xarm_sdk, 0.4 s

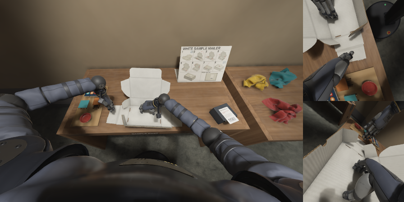R 454 86 17, 2 0 -100, 3 100 0, 73, tips 18 2 125, 21 92 125, 3 90 125, -12 91 121, -28 93 108. L 392 407 120, -37 68 -63, -31 55 78, 30, tips 56 -104 75, 27 -143 97, 5 -153 102, -18 -144 97, -40 -122 86. Base. Head 8 57. Camera 115 8 720, 54 8 -84, 14 -99 0
right.set_servo_cartesian([453.6, 85.6, 16.8, 179.8, 1.3, 178.5])
right.set_gripper_position(650)
right.move_thumb(18.1, 2.3, 124.7)
right.move_index(20.9, 91.6, 125.2)
right.move_middle(3.4, 89.9, 124.9)
right.move_ring(-12.3, 91.2, 121.5)
right.move_little(-28.1, 93.1, 107.8)
left.set_servo_cartesian([391.7, 406.8, 119.8, 129.1, 0.4, -151.5])
left.set_gripper_position(262)
left.move_thumb(55.9, -103.7, 74.6)
left.move_index(26.9, -143.3, 97.1)
left.move_middle(5.3, -153.4, 102.4)
left.move_ring(-18.1, -144.4, 97.1)
left.move_little(-39.9, -122.1, 86.5)
base.move(0.0, 0.0, 0.0)
head.move(8.1, 57.3)

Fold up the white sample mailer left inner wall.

right.set_servo_cartesian([449.8, 79.8, -4.2, 181.6, 0.3, 179.3])
right.set_gripper_position(690)
right.move_thumb(9.0, 3.2, 123.8)
right.move_index(20.9, 89.5, 125.1)
right.move_middle(6.3, 101.9, 126.9)
right.move_ring(-12.4, 91.7, 121.3)
right.move_little(-28.0, 93.2, 108.0)
left.set_servo_cartesian([370.2, 477.2, 102.4, 127.1, 0.1, -169.9])
left.set_gripper_position(266)
left.move_thumb(55.7, -104.1, 74.8)
left.move_index(27.0, -143.1, 97.1)
left.move_middle(4.7, -152.7, 101.8)
left.move_little(-39.7, -123.3, 84.4)
